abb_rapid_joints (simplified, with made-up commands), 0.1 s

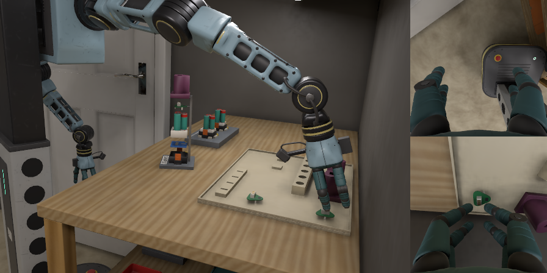R joints 57 89 -101 43 124 -41 -89, 279 -808 912, 19 -28 -94, 82 57 -1, 18, tips 19 -17 131, 19 17 131, -19 17 131, -19 -17 131. L joints -9 38 -56 78 -161 43 -41, 182 248 588, 0 0 -100, 0 -100 0, 112, tips 19 66 131, 19 -66 131, -19 -66 131, -19 66 131. Torso joints 790. Base. Camera -372 -1151 1224, 63 73 -27, 77 -64 5
T_ROB_R: MoveAbsJ [57.0,88.5,-101.3,43.4,123.8,-40.6,-88.6], v10, fine, tool0;
T_ROB_R: g_MoveTo 17.8;
T_ROB_R: Set_thumb [18.8,-17.1,131.2];
T_ROB_R: Set_index [18.6,16.9,131.3];
T_ROB_R: Set_middle [-18.6,17.1,131.4];
T_ROB_R: Set_ring [-18.6,-17.3,131.0];
T_ROB_L: MoveAbsJ [-8.7,37.8,-55.6,78.4,-161.3,43.1,-41.2], v10, fine, tool0;
T_ROB_L: g_MoveTo 111.7;
T_ROB_L: Set_thumb [18.6,66.1,131.1];
T_ROB_L: Set_index [18.6,-66.1,131.0];
T_ROB_L: Set_middle [-18.6,-66.1,131.0];
T_ROB_L: Set_ring [-18.6,66.1,131.0];
Set_torso [790.3];
Set_base [0.0,0.0,0.0];

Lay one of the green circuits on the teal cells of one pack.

T_ROB_R: MoveAbsJ [57.1,88.9,-101.2,44.3,123.0,-40.4,-87.7], v40, fine, tool0;
T_ROB_R: g_MoveTo 17.5;
T_ROB_R: Set_thumb [18.8,-16.3,130.4];
T_ROB_R: Set_index [18.6,17.3,131.4];
T_ROB_R: Set_middle [-18.6,17.4,131.5];
T_ROB_R: Set_ring [-18.6,-17.1,131.3];
Set_base [0.2,0.1,0.0];
